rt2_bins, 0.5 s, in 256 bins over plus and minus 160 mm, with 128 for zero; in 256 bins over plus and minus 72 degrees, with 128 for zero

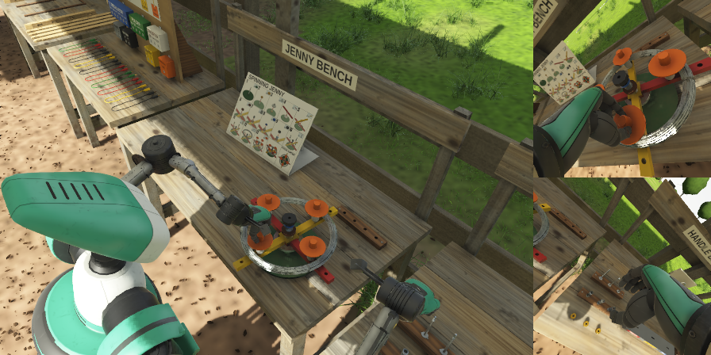R 553 -443 283, 1 0 -100, 100 10 1, 50, tips 15 14 124, 21 79 126, 3 79 126, -13 80 122, -28 82 109. L 490 7 151, 0 -1 -100, -96 -28 0, 10, tips 14 -27 124, 16 -59 125, 6 -45 63, -10 -43 56, -22 -42 51. Base. Camera 52 -614 1081, 44 60 -67, 81 -59 0

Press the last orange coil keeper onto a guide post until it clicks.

0 128 128 128 128 128 128 122 128 128 128 128 128 128 128 128 128 128 128 128 128 128 128 128 128 131 128 128 128 255 128 133 129 127 125 130 128 128 128 128 128 128 128 128 128 128 128 128
